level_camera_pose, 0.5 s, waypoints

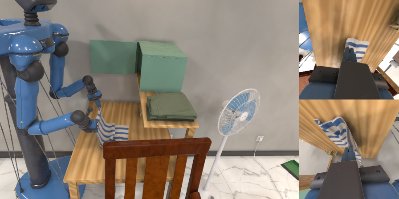R -270 782 969, 26 80 55, -96 26 7, 2. L -311 767 1246, 34 94 4, 93 -34 11, 2. Base. Camera 932, 5 47 88, 99 -10 0
R432696492526580555404526507002 L422692562534594504593466511002 B500500500

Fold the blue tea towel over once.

R422701491518582554402520502000 L412697560527596503596473510000
